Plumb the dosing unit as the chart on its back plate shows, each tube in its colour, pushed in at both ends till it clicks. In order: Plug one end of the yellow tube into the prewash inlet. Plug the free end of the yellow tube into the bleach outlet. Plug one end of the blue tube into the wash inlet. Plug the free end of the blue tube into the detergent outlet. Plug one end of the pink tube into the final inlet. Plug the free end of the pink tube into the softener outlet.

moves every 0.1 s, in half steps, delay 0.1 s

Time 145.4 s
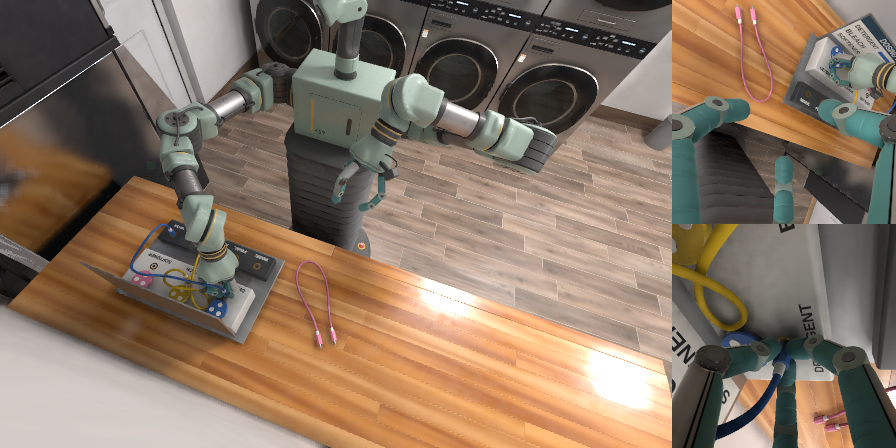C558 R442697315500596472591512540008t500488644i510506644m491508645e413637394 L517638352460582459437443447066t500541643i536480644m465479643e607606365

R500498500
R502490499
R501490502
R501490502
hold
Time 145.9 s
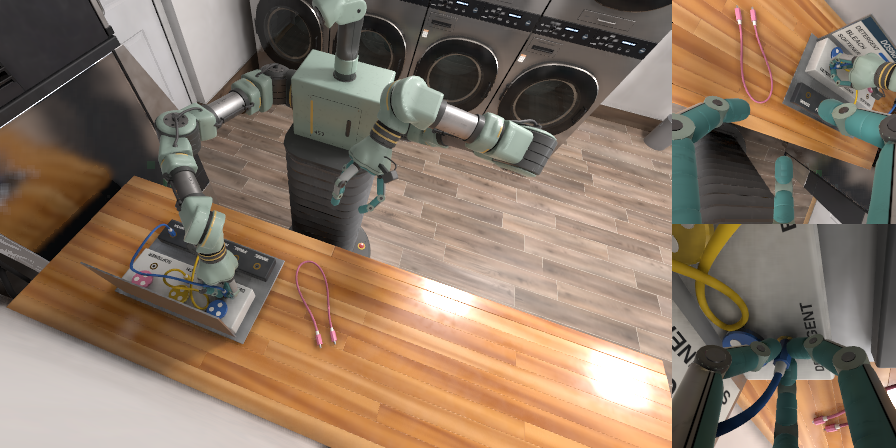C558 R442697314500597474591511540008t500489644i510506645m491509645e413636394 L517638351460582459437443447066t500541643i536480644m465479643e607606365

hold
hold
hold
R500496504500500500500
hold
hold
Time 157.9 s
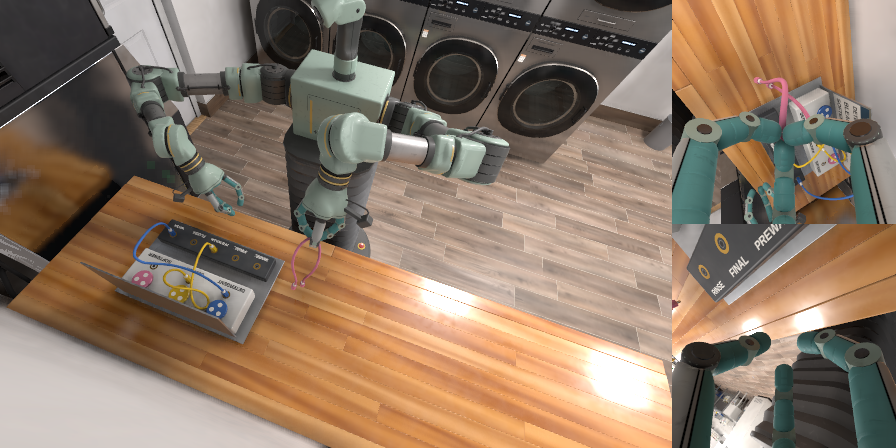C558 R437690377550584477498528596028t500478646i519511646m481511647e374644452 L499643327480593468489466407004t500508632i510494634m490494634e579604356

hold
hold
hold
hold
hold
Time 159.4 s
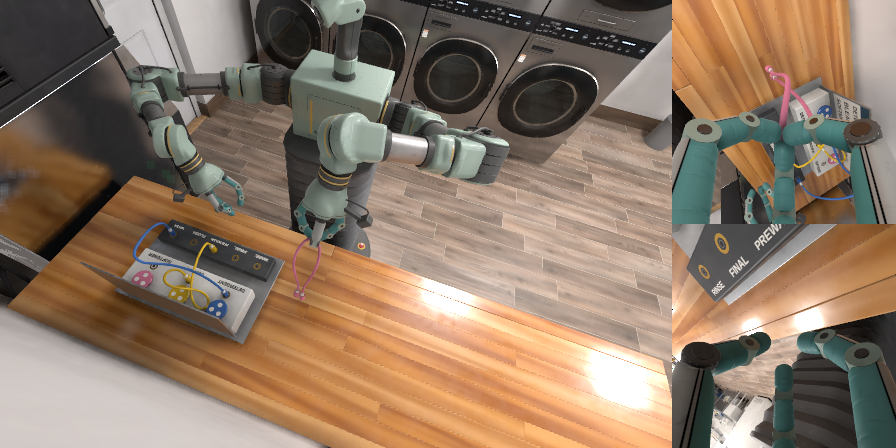C558 R437690377550584477498528596028t500478646i519511646m481511647e374644452 L499643327480593468489466407004t500508632i509494634m490495633e579604356

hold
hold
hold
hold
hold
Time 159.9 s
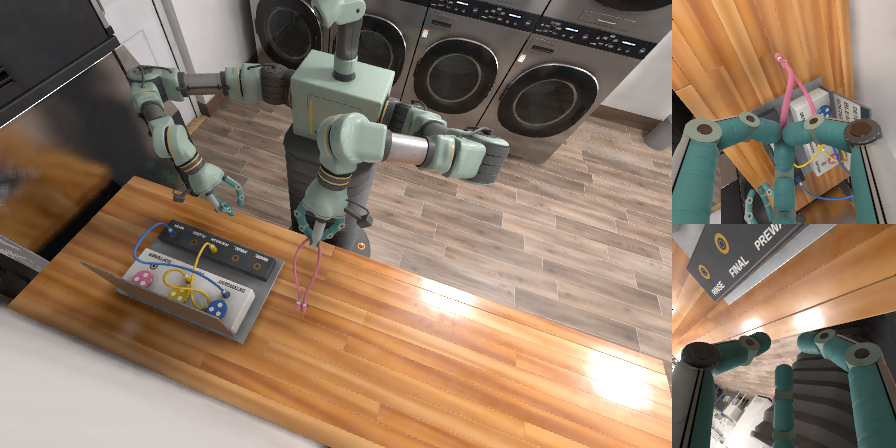C558 R437690377550584477498528596028t500478646i519511646m481511647e374644452 L499643327480593468489466407004t500508632i509494634m490495633e579604356

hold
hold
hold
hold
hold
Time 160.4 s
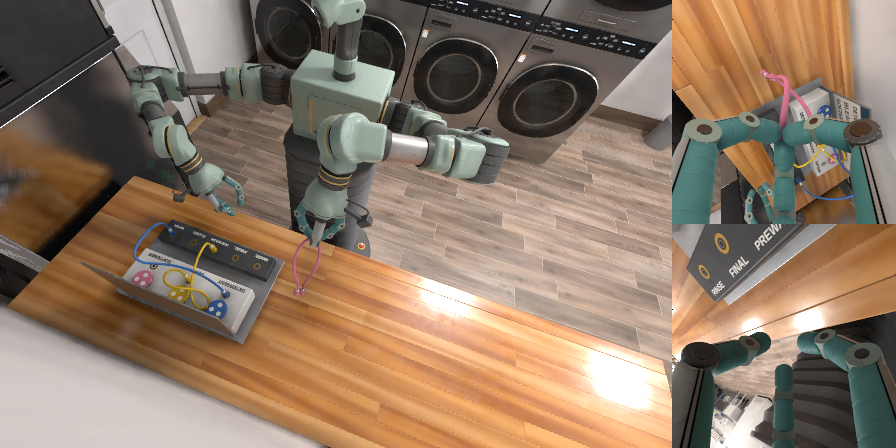C558 R437690377550584477498528596028t500478646i519511646m481511647e374644452 L499643327480593468489466407004t500508632i509494634m490495633e579604356

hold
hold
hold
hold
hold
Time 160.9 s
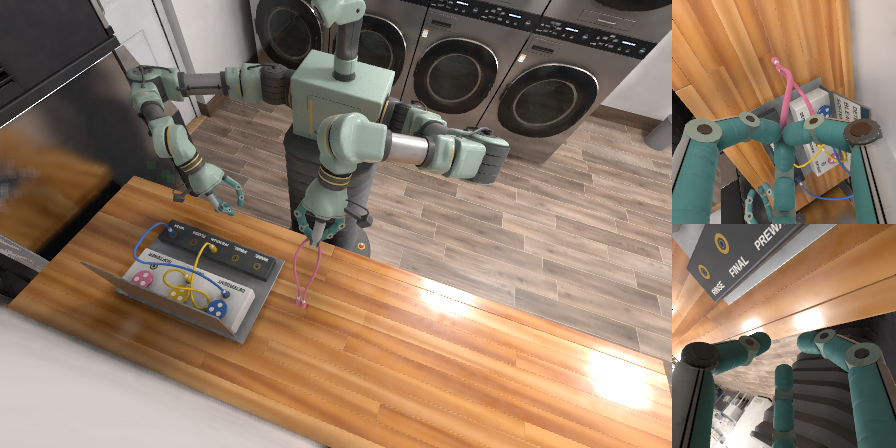C558 R437690377550584477498528596028t500478646i519511646m481511647e374644452 L499643327480593468489466407004t500508632i509494634m490495633e579604356

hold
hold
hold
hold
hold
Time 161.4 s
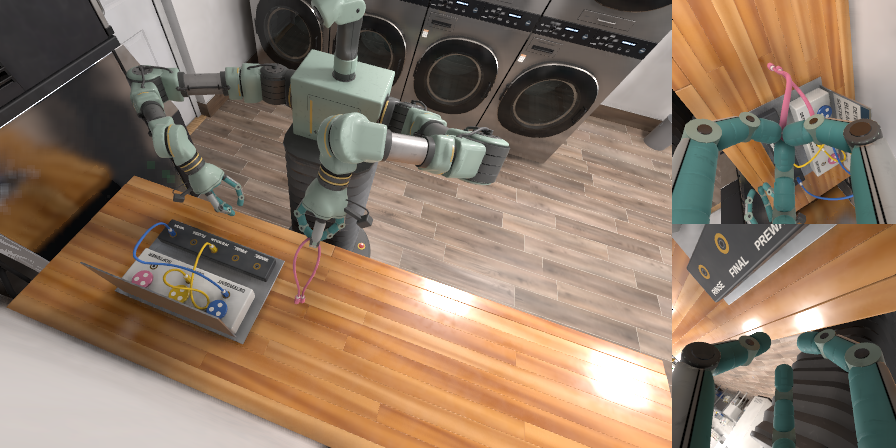C558 R437690377550584477498528596028t500478646i519511646m481511647e374644452 L499643327480593468489466407004t500508632i509494634m490495633e579604356

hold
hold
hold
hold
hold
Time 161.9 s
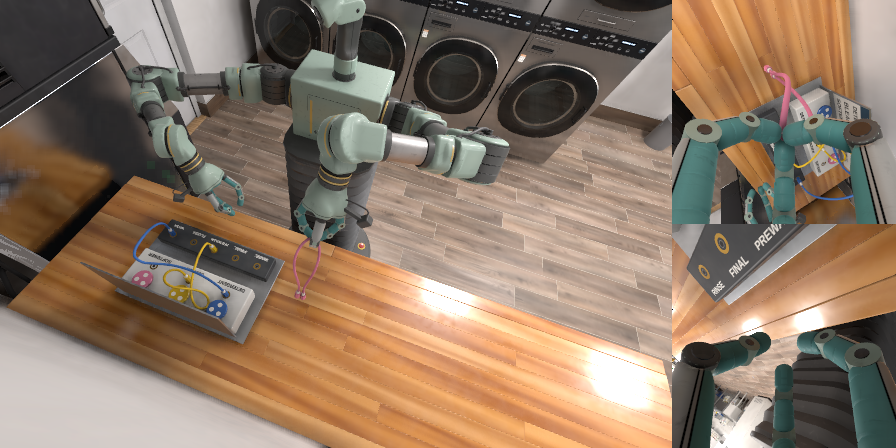C558 R437690377550584477498528596028t500478646i519511646m481511647e374644452 L499643327480593468489466407004t500508632i509494634m490495633e579604356

L502498504
L498498514498506501500
L491500528498512501500
L480500548494522501500
L471502568492530501500
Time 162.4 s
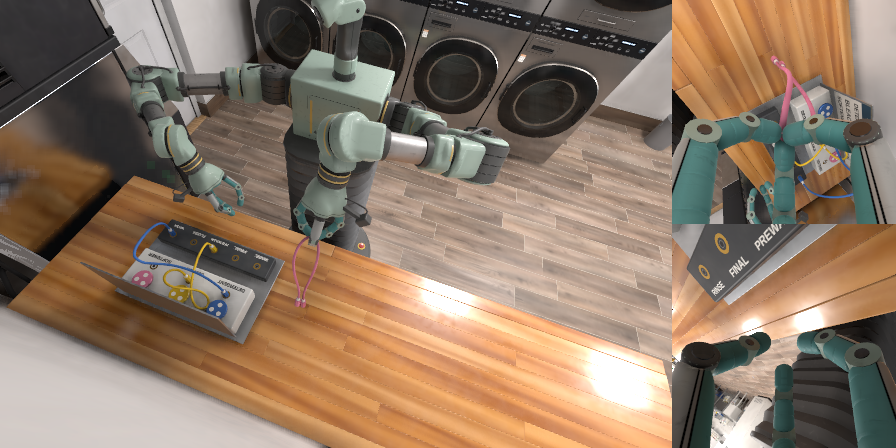C558 R437690377550584477498528596028t500478646i519511646m481511647e374644452 L498644329479592468485465407004t500508632i509494634m490495633e579604356

L461504589490540502500
L453506606486550504500
L443508628482558504500
L436510642477564503500
L436516642475564502500
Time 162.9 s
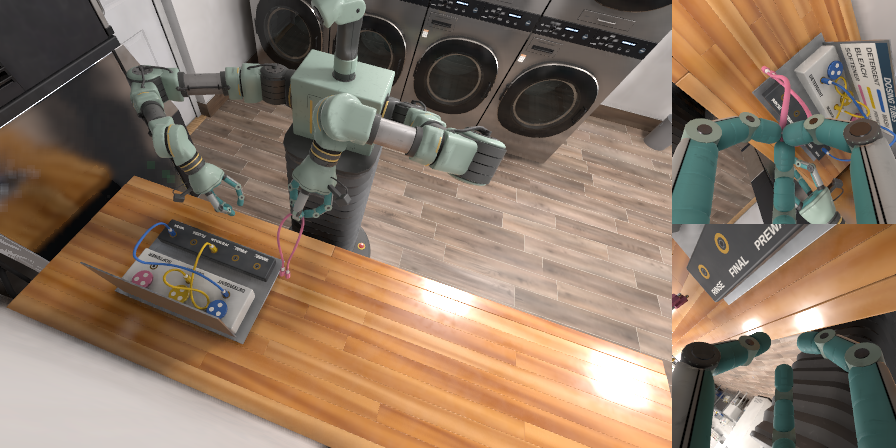C558 R437690377550584477498528596028t500478646i519511646m481511647e374644452 L490645346469590468462458418004t500508632i509494634m490495633e577604356

L441522633477558502500
L450530614479550503500
L459536595482542504500
L468540575486532502500
L473542558488524503500
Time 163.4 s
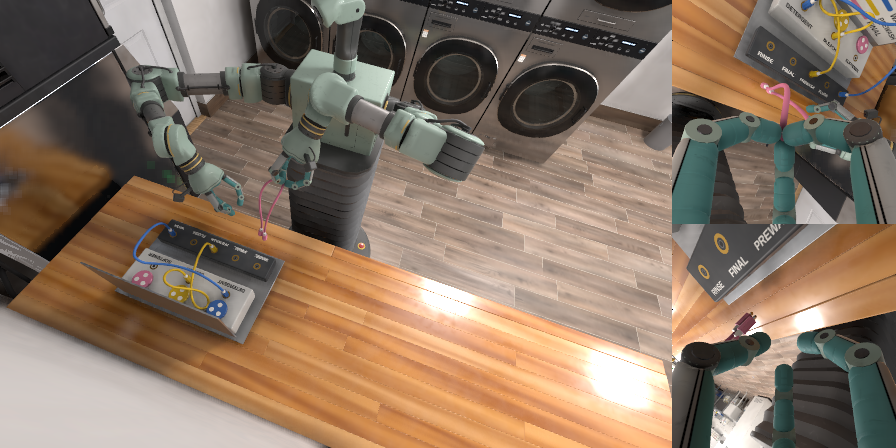C558 R437690377550584477498528596028t500478646i519511646m481511647e374644452 L476651372455583469435445448004t500508632i509494634m490495633e562603356

L477542541
L479540527496508502500
L482532519
L484524514
L486514513
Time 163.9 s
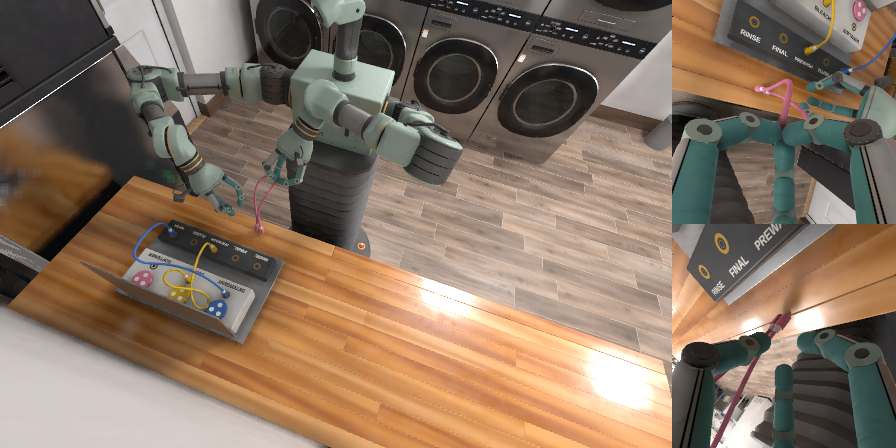C558 R437690377550584477498528596028t500478646i519511646m481511647e374644452 L471659379452582469431443456004t500508632i509494634m490495633e554605355

L486506513
R503498503 L487502510
R504498505502500499500 L491500509
hold
hold
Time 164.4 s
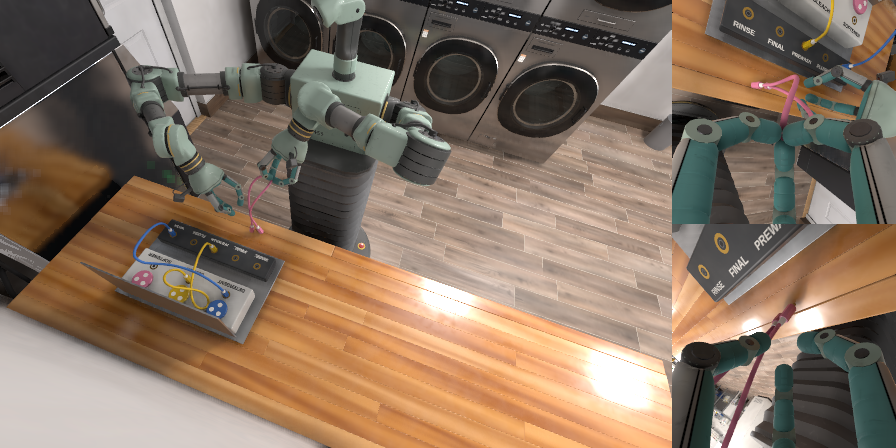C558 R437690377550584477498528596028t500478646i519511646m481511647e374645452 L468661381451582469431443456004t500508632i509494634m490495633e550606356

hold
L503498503
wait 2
R504512500498496505500e501496493
R505528498498490510500
R510548493496484515500
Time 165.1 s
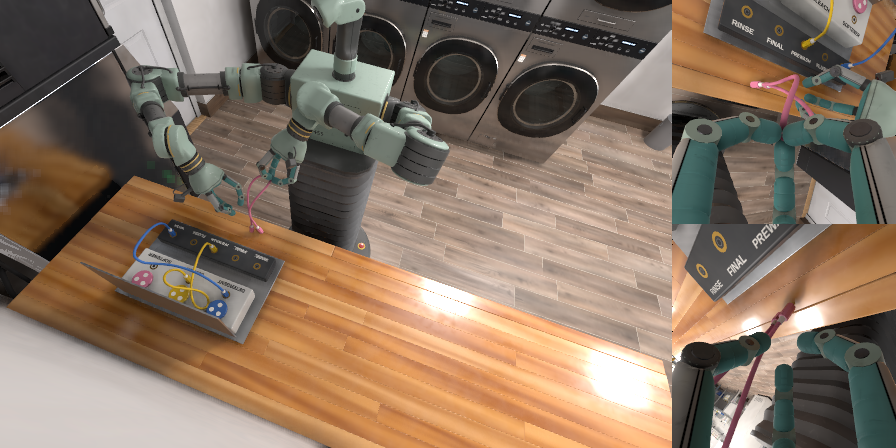C558 R437691377549584478497527596028t500478646i519511646m481511647e374644451 L467661381451582469431443456004t500508632i509494634m490495633e550606356

R516562491495482518500
R525568487495482518500
R533566485495486513500
R540558487497490508500
R544546487
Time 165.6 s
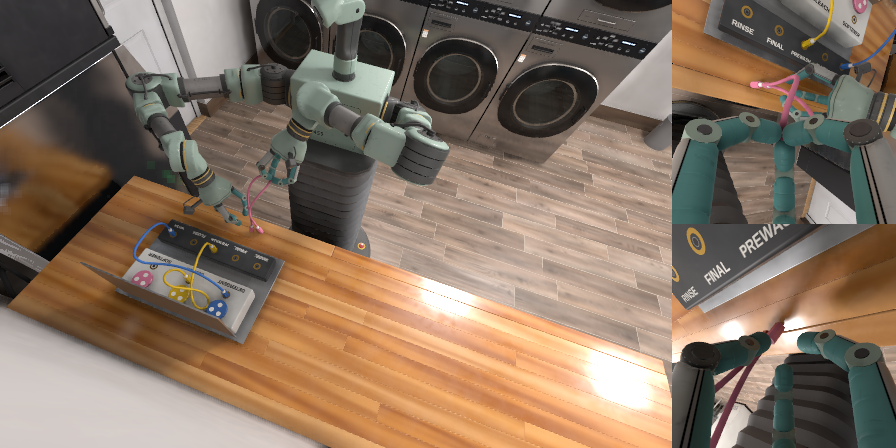C558 R441704375543588481483529594028t500478646i519511646m481511647e376648443 L468661381451582469431443456004t500508632i509494634m490495633e550606356

R543532488
R539520489
R526510495
hold
hold
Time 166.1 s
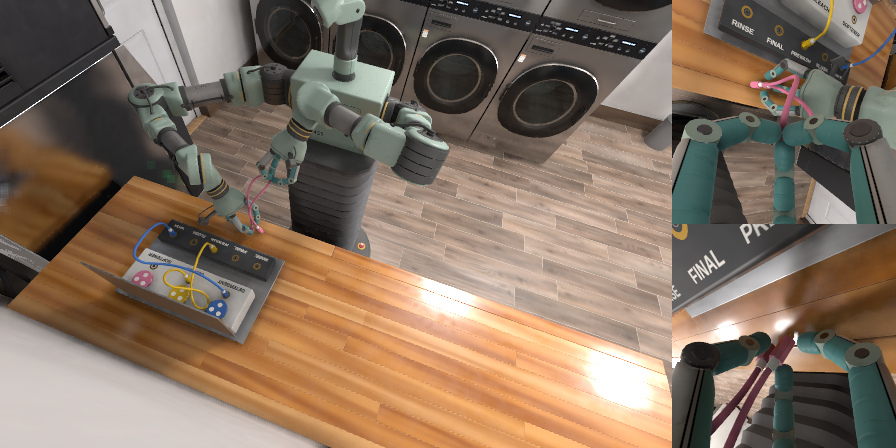C558 R448710372542589481481529594028t500478646i519511646m481511647e378650437 L468661381451582469431443456004t500508632i509494634m490495633e550606356

hold
R503498501
hold
R504498500t500505500i496498500m504498500
hold
Rt500505500m504498500
Rt500505500i496498500m504497500
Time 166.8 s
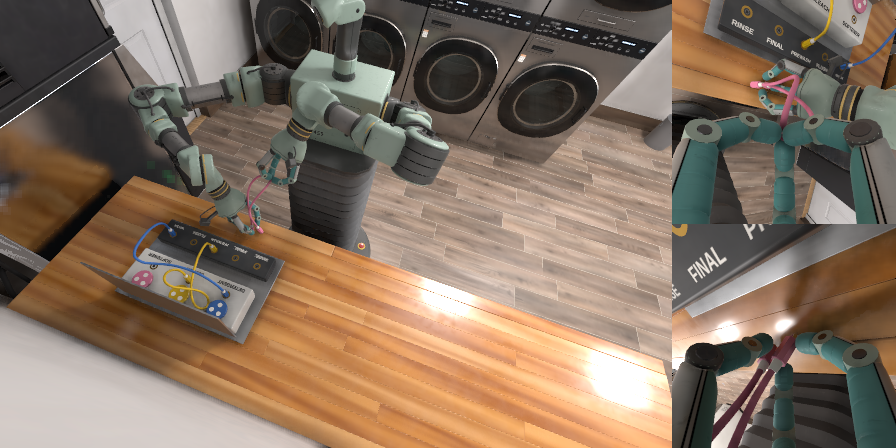C558 R448710372542589481481529594021t500482646i516509646m483510647e378650437 L467661381451582469431443456004t500508632i509494634m490495633e550606356

Rt500505500i496498500m504497500
Rt500505500i496498500m504497500
Rt500501499i499499499m502499499
Rt500508495i490494494m511494493
Rt500516491i480488487m521488486
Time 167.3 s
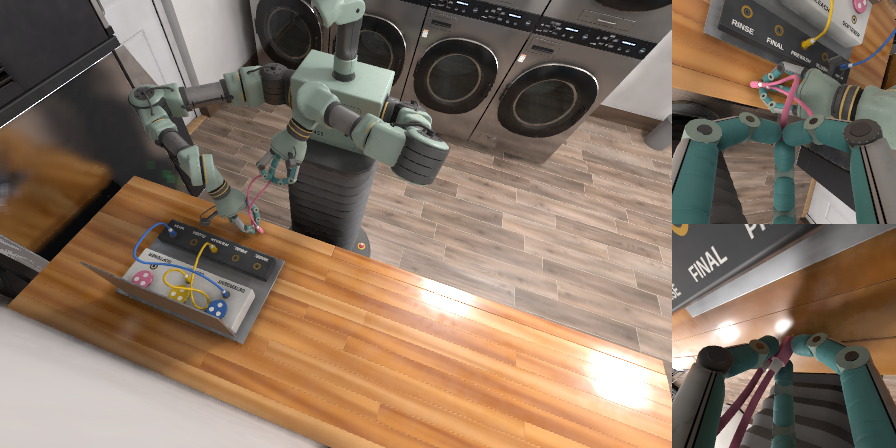C558 R448710372542589481481530594015t500486647i514508647m486508647e378650437 L467661381451582469431443456004t500508632i509494634m490495633e550606356

Rt500520488i476486483m525485482
Rt500514493i483491490m517489489
Rt500513493i485492491
R504498500m516489490
hold
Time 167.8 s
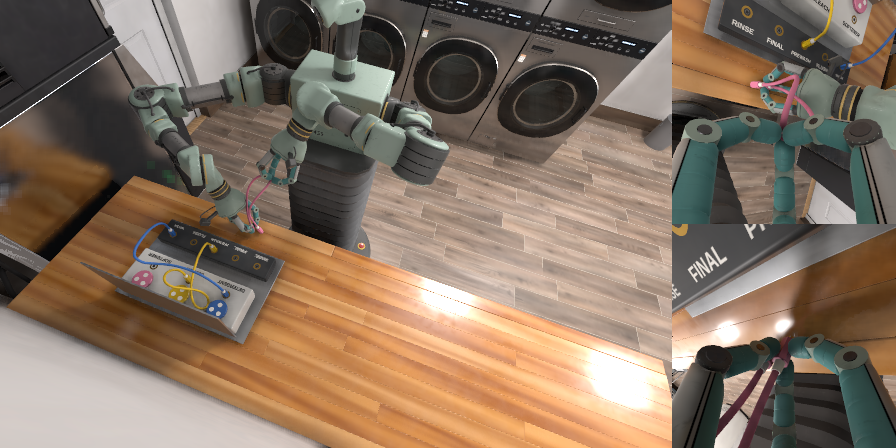C558 R448710372542589481481530594010t500487646i511506645m488507646e378650437 L467661381451582469431443456004t500508632i509494634m490495633e550606356

hold
R503496501
hold
hold
hold
hold
hold
hold
hold
Rm516488489
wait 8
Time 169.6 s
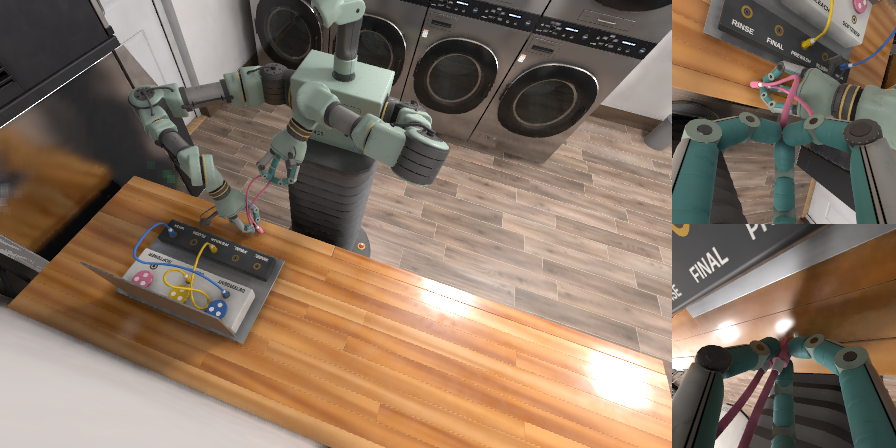C558 R448710372542589481481530594010t500487646i511506645m488507646e378650437 L467661381451582469431443456004t500508632i509494634m490495633e550606356

hold
Rm515487489
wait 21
Ri486492492
hold
hold
hold
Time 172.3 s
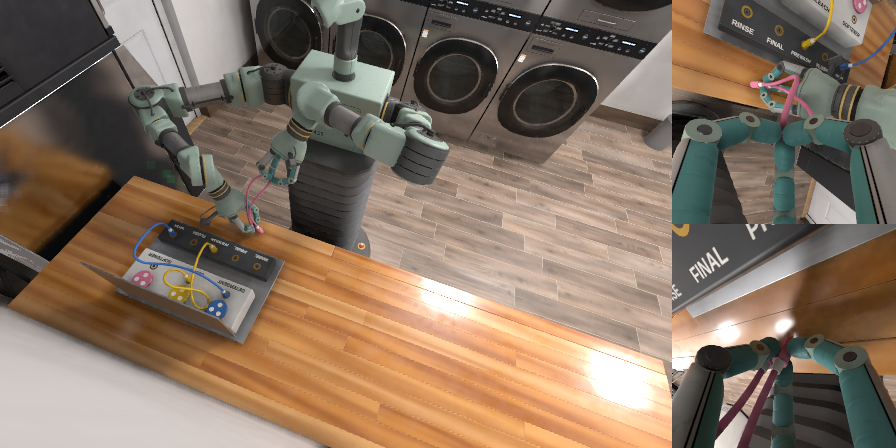C558 R448710372542589481481530594010t500487646i511506645m488506646e378650437 L467661381451582469431443456004t500508632i509494634m490495633e550606356

R489484505501502502500
R474466509503506503500 L504498498500502500500
R452442510506514504500 L509498481502518495500
R442428502511524504500 L513496461501538488500
R456430469515540509500 L518496442502558484500
R481440432520554511500e530448434 L519496430502570484500
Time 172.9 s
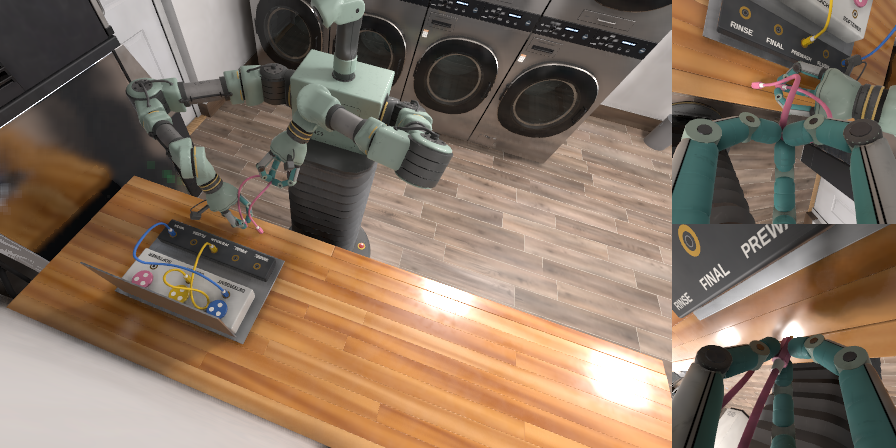C558 R440701373539590480489526596010t500487646i511507645m488506646e376645441 L468661378452584476424446465004t500508632i509494634m490495633e557609353

R507458403522564514500t499515492i485491491m516486489 L517498425503578488500
R519474389522568514500t499514492i487491491m515487489 L512498423505582491500
R521486394517566514500t499515492i485491491m516486489 L503500427505584496500
R518494407512558512500t499514492i487491491m515487489 L494498433503582501500
R514500428509546509500t499514492 L491498445502572505500
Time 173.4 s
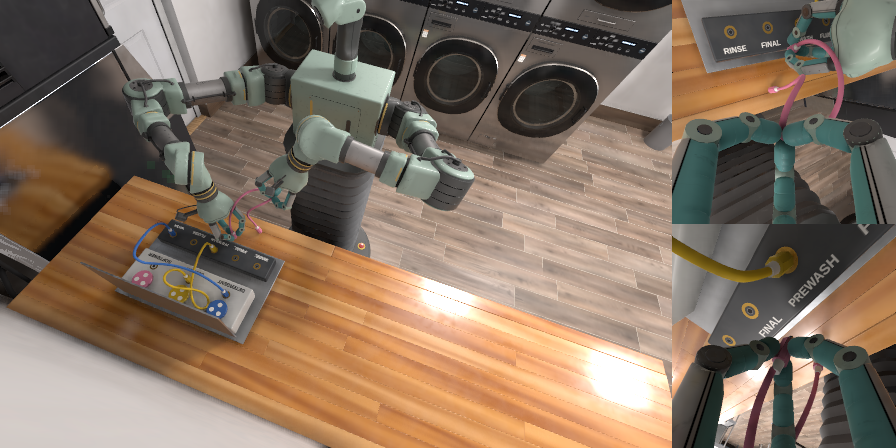C558 R440695353522596481529512595010t500487646i511506645m488506646e387636421 L470661363453588504412453508004t500508632i509494634m490495633e566619348

R510506448505536507500t499514492 L490496458501558508500
R507506471502522505500 L494498476501538506500
R505504487
L499498498
hold
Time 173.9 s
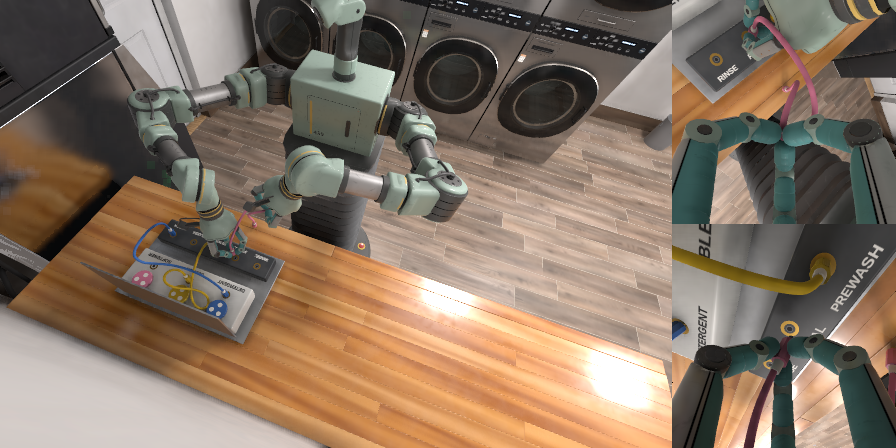C558 R441697344514597480547511588010t500487646i511506645m487506646e392636414 L469661357454586521421450535004t500508632i509494634m490495633e565623347

Rt499515492i487492492
hold
R502502504497500499500
R502510504490500498500
R502514505485500496500
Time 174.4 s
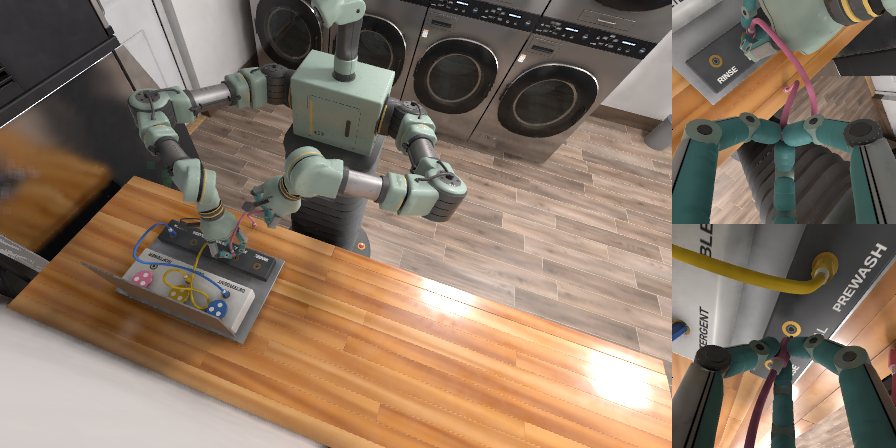C558 R441697344514597479547512587010t500487646i511506645m487506646e392637414 L469661357454586520421450535004t500508632i509494634m490495633e564623347

R503516507483500497500
R503514507485500496500
R502512505
R503512503
R503512501
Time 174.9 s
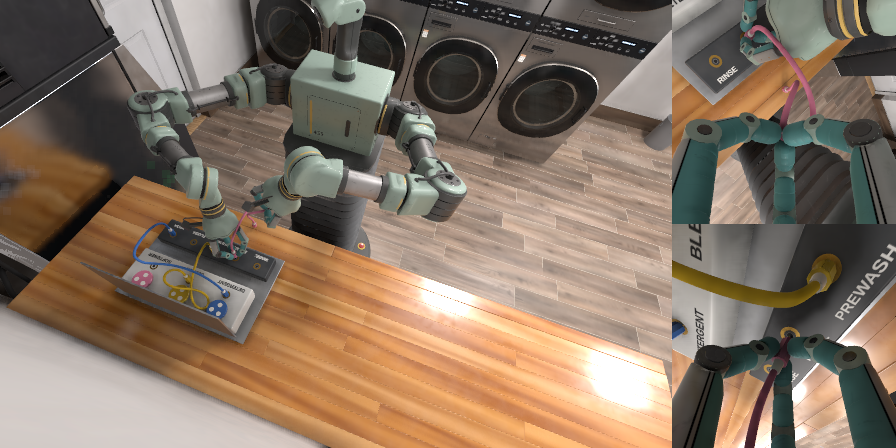C558 R441700345517594470547519586010t500487646i511506645m487506646e388641418 L468661357454587520421450535004t500508632i509494634m490495633e564623347

R503510501
Rt499517490i485491490m518487487
Rt499519489i483489489m520486486
Rt499521487i481488487m523484483
Rt499521488
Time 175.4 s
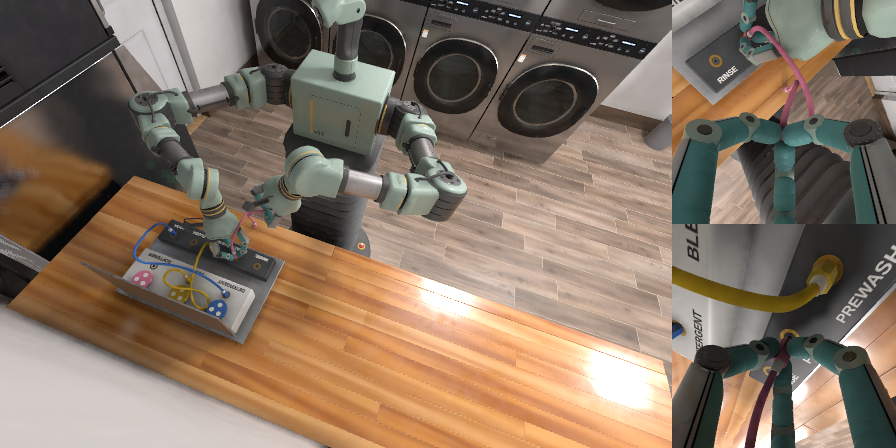C558 R441701345517594469547520586010t500487645i511506645m488505645e388641418 L468661357454586520421450535004t500508632i509494634m490495633e564623347

Rt499521488
Rt499524484i476485482m527482478
R503508503t499534473i465479466m538477461
R503510503t499536471i463478462m540476457
R503514503t499535471m540476457
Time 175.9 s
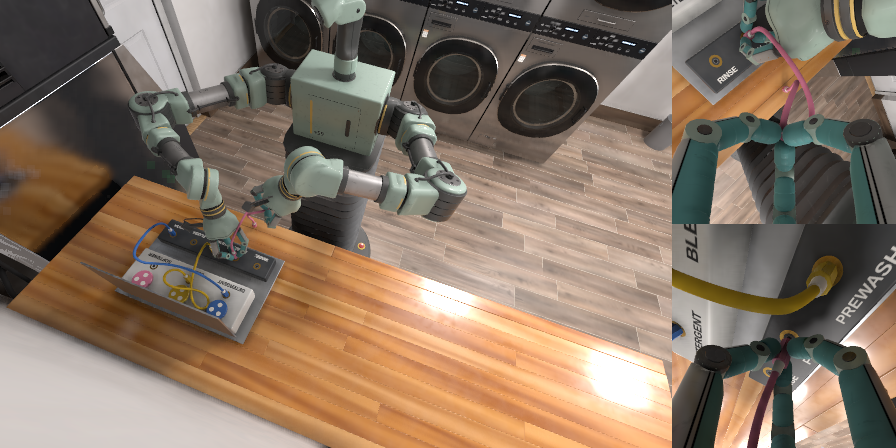C558 R441701345517594469547520586009t500488645i510506645m488506645e388641418 L468661357454587520421450535004t500508632i509494634m490495633e564623347

R503520503t499535472
R503528503t499534473
R505532502t499534473
R505538502t500533474i462478458m541477457
R504542500
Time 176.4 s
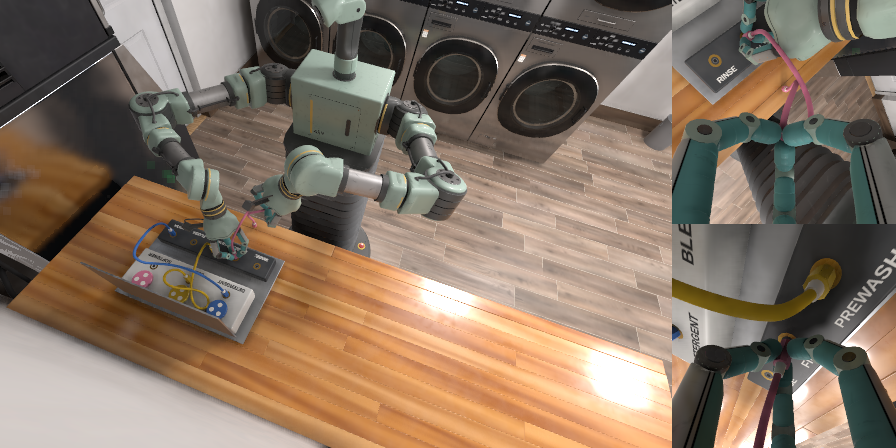C558 R441702345517593468548521586008t500489644i510506644m488506645e388643418 L469661357454587520421450535004t500508632i509494634m490495633e564623347

R504542500
hold
hold
R507520501 L504498498
R507508501
R507498501
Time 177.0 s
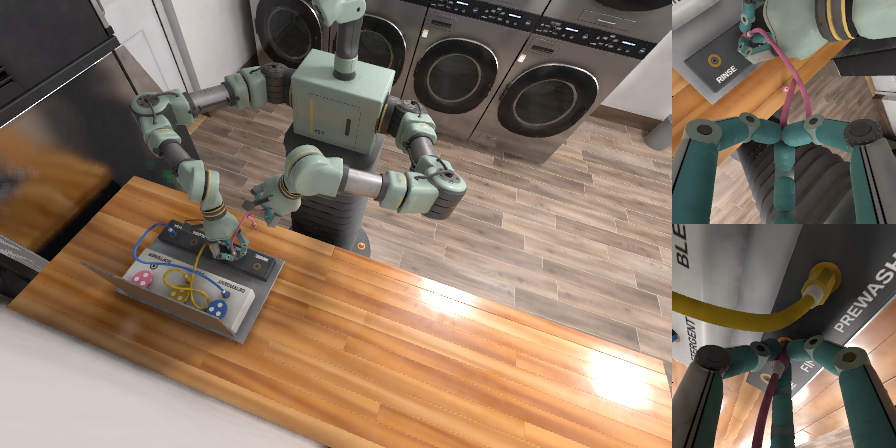C558 R441703345517593468548521586008t500489644i509506644m487505645e388643418 L468661357454587520421450535004t500508632i509494634m490495633e564623347

R507490501
R506490504
R506490504
hold
hold
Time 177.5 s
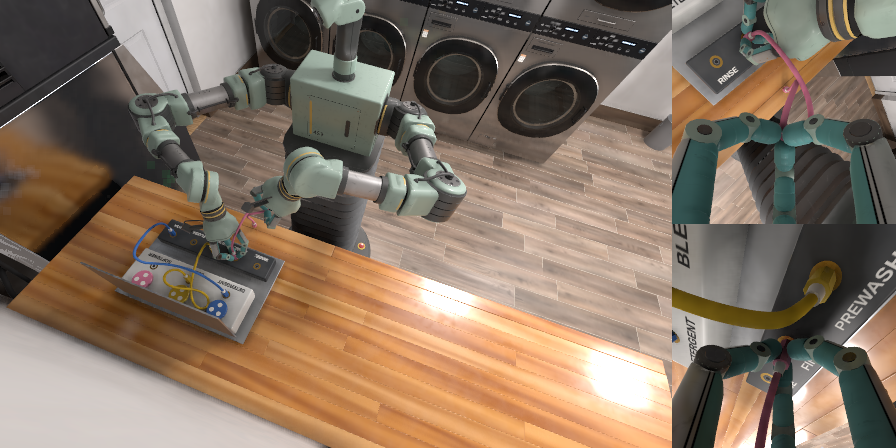C558 R441703344517594470548519586008t500489644i509506644m488506645e388642418 L468661356454587520421450535004t500508632i509494634m490495633e565623347

R504496505500500500500
hold
hold
hold
Rt500522486i474484478m529484478
Rt500504498i495497497m506497497
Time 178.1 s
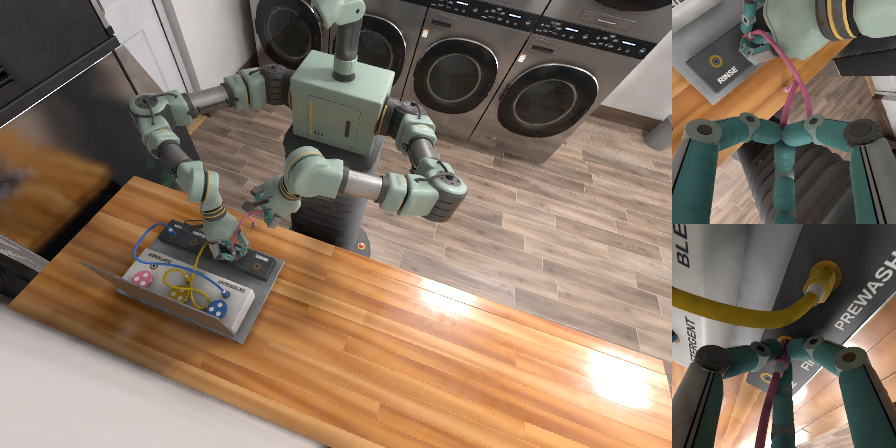C558 R441703345517594470548519586008t500489644i509506644m488506645e388642418 L468661357454587520421450535004t500508632i509494634m490495633e565623347

Rt500499500i501501500m499500500
Rt500498500i502501500m498501500
Rt500498500i503502500m498501500
Rt500498500i503502500m498502500
Rt500498499
hold
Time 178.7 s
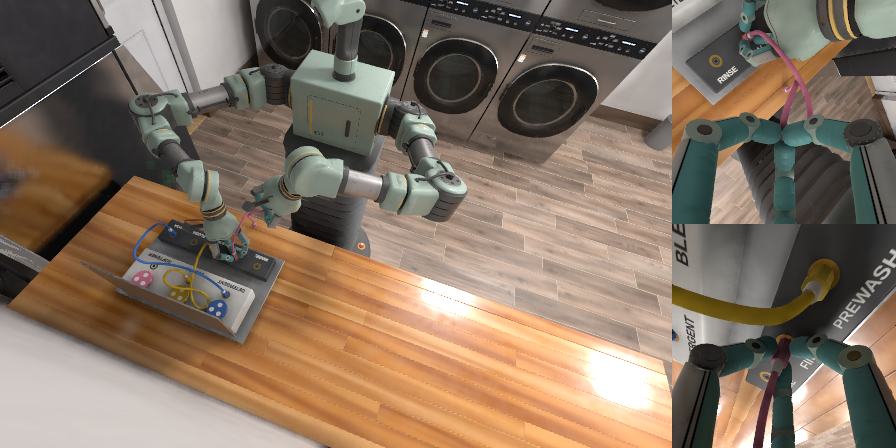C558 R441703345517594470548519586017t500484645i513508644m484508646e388642418 L468661357454587520421450535004t500508632i509494634m490495633e565623347

hold
Rt500498501i503501501m498501500
R501492506t500497502i504502502m498502501
R493482518498500501500t500496502
R488470536i503501501
R483460560m499501500
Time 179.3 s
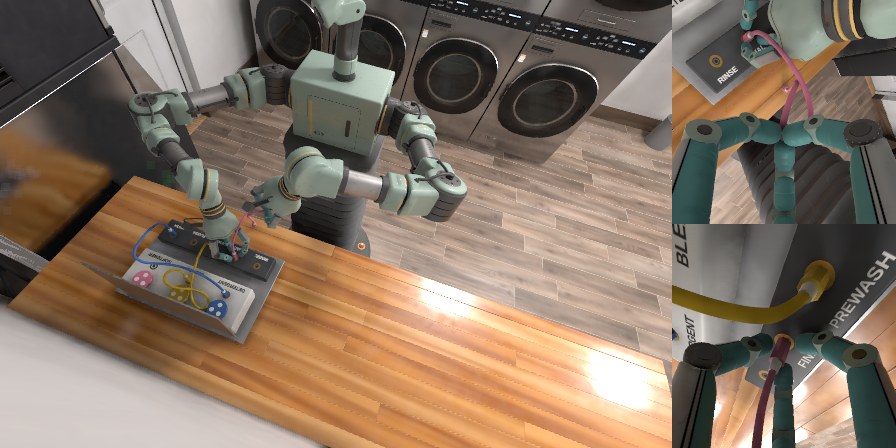C558 R440701347517594470548519586026t500479646i518511646m482510647e387642420 L469661357454586520421450535004t500508632i509494634m490495633e565623347

R480454579500496500500t500499500m499501500
R481454591501490497500
R480456594499476492500
R480462592494454485500
R479470586489438481500
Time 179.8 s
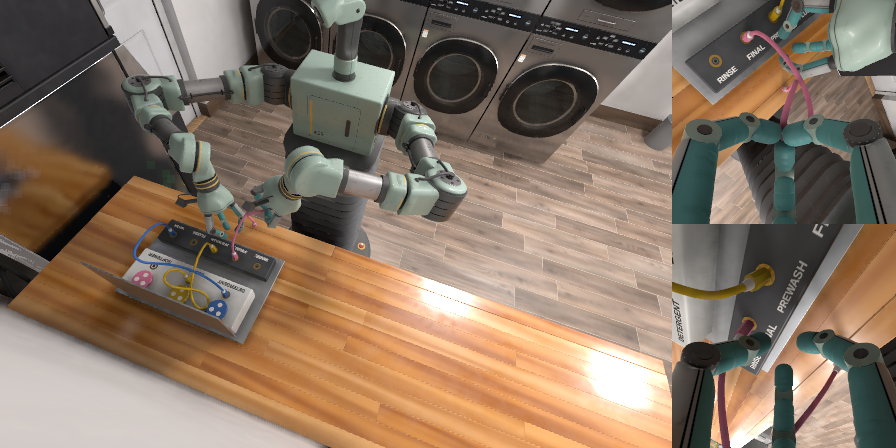C558 R436693364523593471538519590028t500478646i519511646m481511647e379639436 L469661357454586520421450535004t500508632i509494634m490495633e565623347

R480478572486432478500
R483484560484436479500
R485486546485446480500
R491490535487458486500
R496492521491474491500
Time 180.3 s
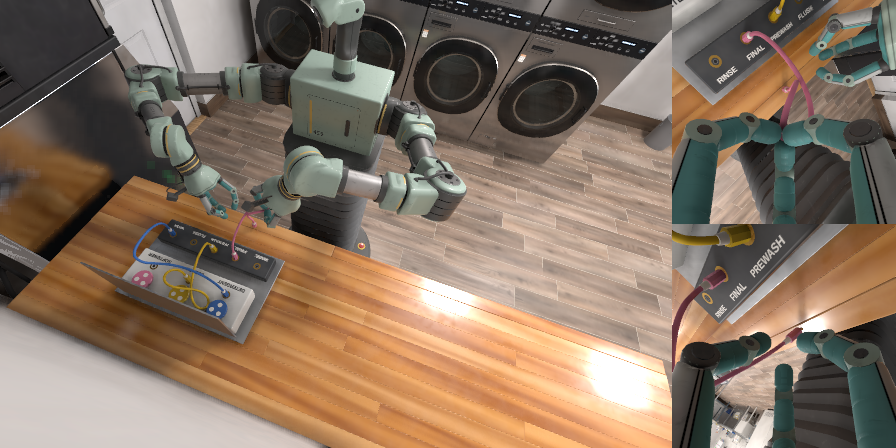C558 R433690375545586476505525597028t500478646i519511646m481511647e374643451 L468661357454587520421450535004t500508632i509494634m490495633e565623347

hold
hold
hold
hold
L499498507
L495498513
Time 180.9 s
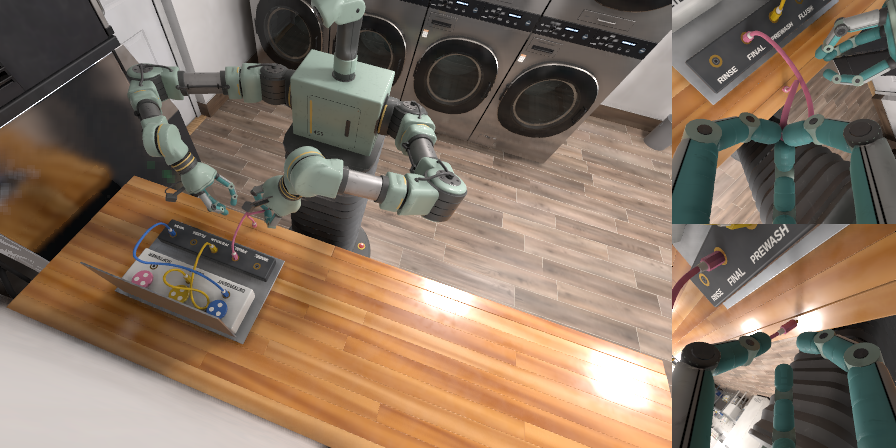C558 R432689377550584477497528596028t500478646i519511646m481511647e373644454 L468661357454587520421450535004t500508632i509494634m490495633e565623347

L487500521
L483500525
L483500525
L484498523
L487498519
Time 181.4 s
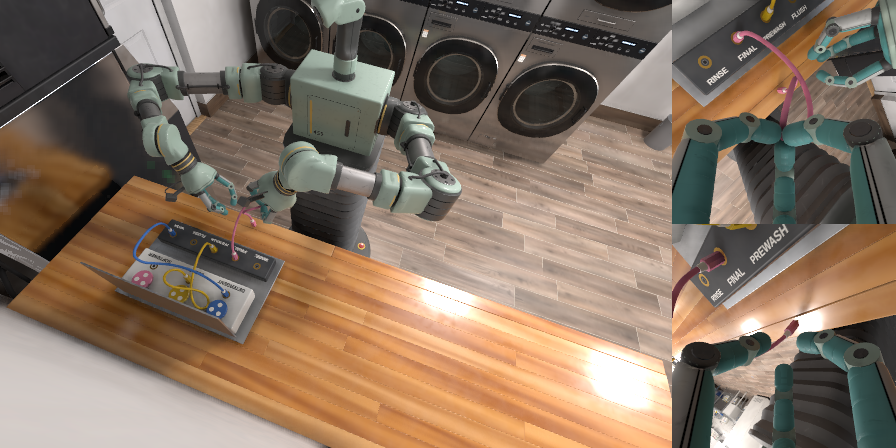C558 R432689377550584477497527596028t500478646i519511646m481511647e373644454 L465661361454587520421450535004t500508632i509494634m490495633e561623347

L490498517
hold
hold
L502498504
hold
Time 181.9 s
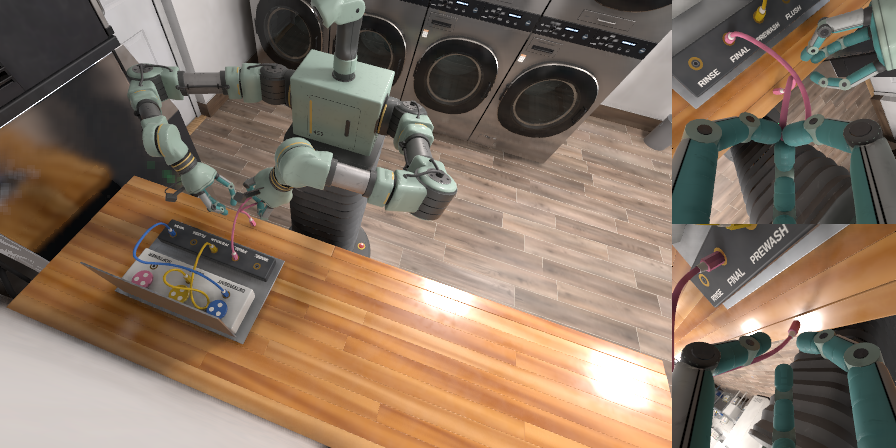C558 R432689377550584477497527596028t500478646i519511646m481511647e373644454 L463661363454587520421450535004t500508632i509494634m490495633e559623347

hold
R509508509501510497500
R514522518502520495500
R521540528505534491500
R525552537505542487500
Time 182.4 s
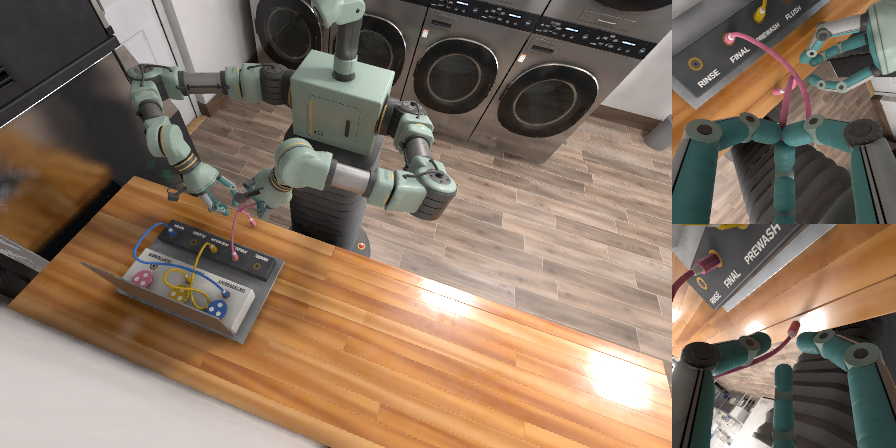C558 R434692379549583474506526596028t500478646i519511646m481511647e373646457 L463661363454587520421450535004t500508632i509494634m490495633e559623347

R529560542506548484500
R535562539507550482500
R542560525505544482500
R547556508504534485500e501524493
R547546488502520490500
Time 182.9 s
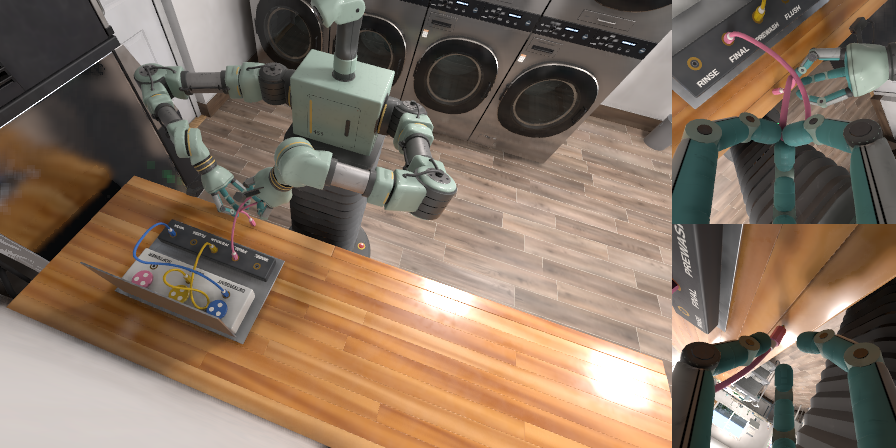C558 R440705384548579462539520590028t500478646i519511646m481511647e372652464 L463661363454587520421450535004t500508632i509494634m490495633e559623347

R544534476502510495500
R537522470
R532512473
R522504481 L503496503500502500500
hold
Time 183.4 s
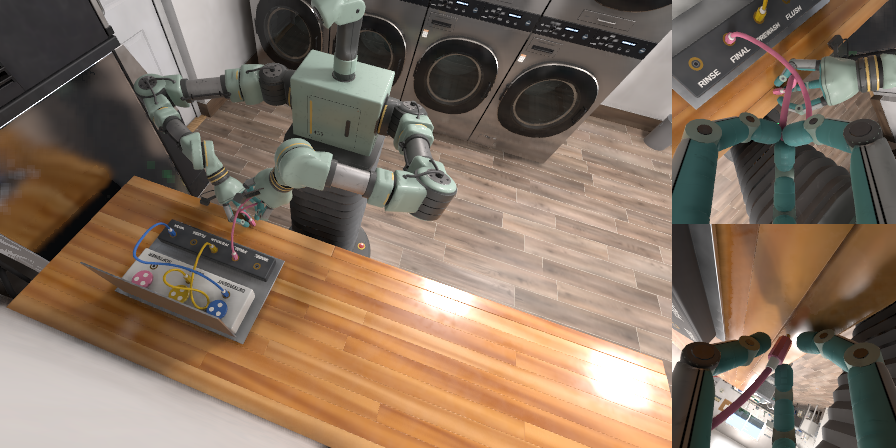C558 R447710379549578461543518589028t500478646i519511646m481511647e373655457 L463661362454587520421450535004t500508632i509494634m490495633e559623347

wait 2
L503498503
hold
Rt500504500i496498500m504498500
hold
Rt500504500i496498500m504498500
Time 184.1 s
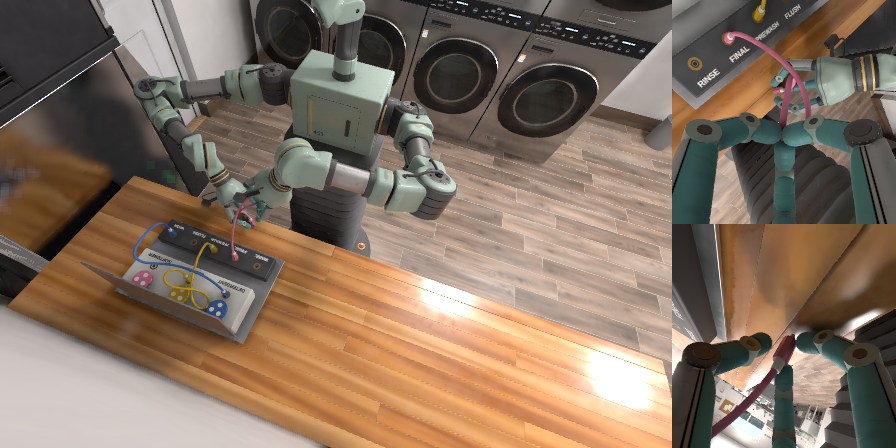C558 R447710378549578460543518588022t500481646i517509647m483510647e373655455 L463661363454587521421450536004t500508632i509494634m490495633e559623347

Rt500504500i496498500m505497500
Rt500504500i496498500
Rt500504500i496498500m505497500
Rt500499500i499500499m501499499
Rt500507496i490494494m511494494
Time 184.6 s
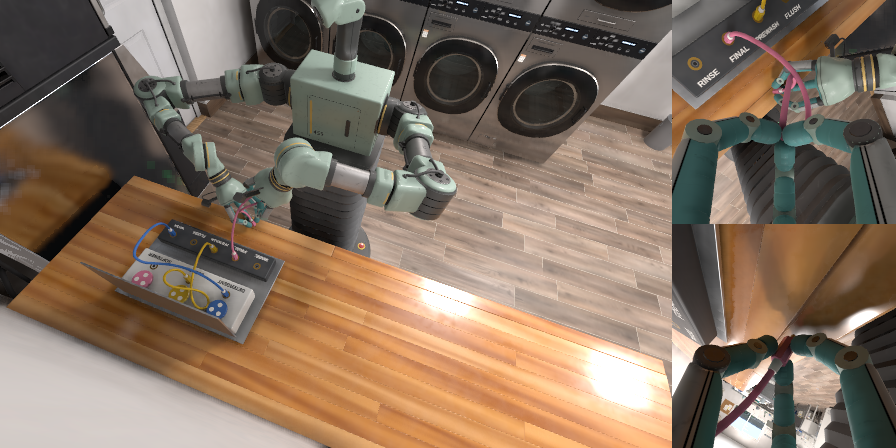C558 R447710378549578460543518588015t500485647i513508647m487508647e373655455 L463661363454587521421450536004t500508632i509494634m490495633e559623347

Rt500515491i481489487m520489486
Rt500521488i475485482m525485481
Ri477487483m524485482
Ri477487484m523485483
hold
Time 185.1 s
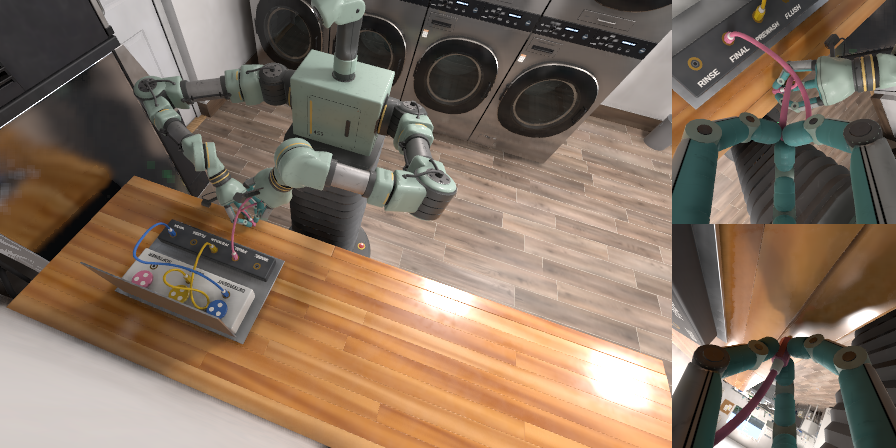C558 R447710378549578460543518588010t500487645i511506645m490507645e373655455 L463661363454587521421450536004t500508632i509494634m490495633e559623347

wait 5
Rm522484483 Lt500495497i491506493m510505493
Lt500509505i504499502m497497502
Lt500526511i520489509m480488509
Lt500532510i526485509m474485509
Li523487507m478487507
hold
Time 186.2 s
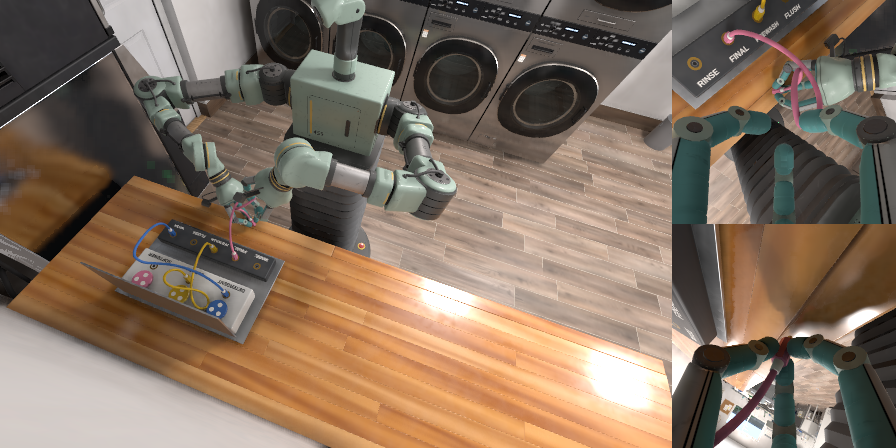C558 R447710378549578460543518588010t500486645i511506645m489507645e373655455 L463661363454587521421450536050t500534643i528484642m472484642e559623347

hold
hold
Lt500501499
Rm521483483
hold
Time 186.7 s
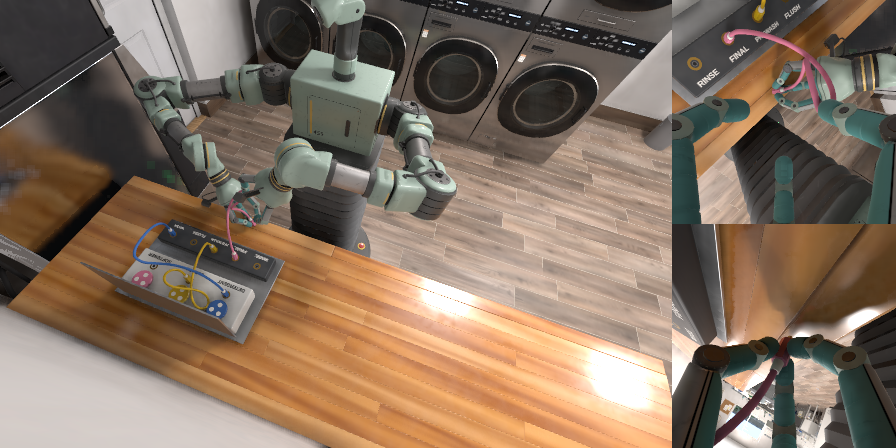C558 R447710378549578460543518588010t500486645i511506645m489507645e373655455 L463661363454587521421450536066t500541643i536479643m465480643e559623347

hold
L507490501
L514474498
L529448492500498500500
L547420482
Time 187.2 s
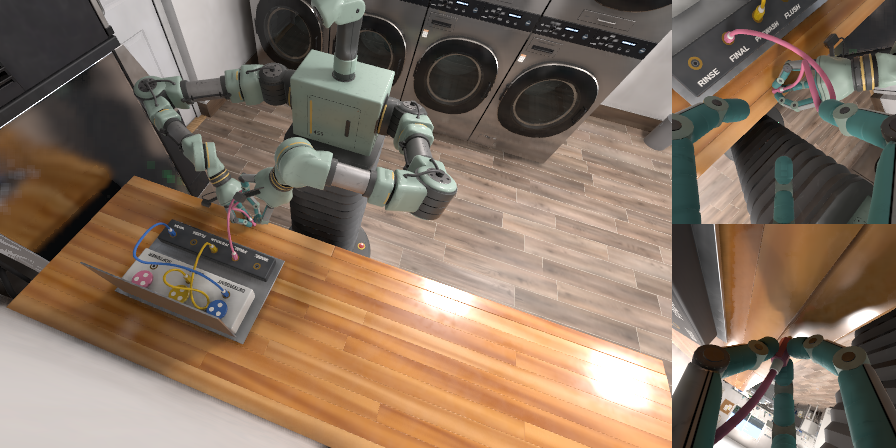C558 R447710378549578460543518588010t500486645i510506645m489506645e373655455 L464660362455587521421450536066t500541643i536479643m465480643e560621348

L568404476498488496500
L590404476498472495500
R505484502 L607422479494452492500
R505460502502500504500 L615448482493436490500
R503426503502502505500 L616470486492424492500
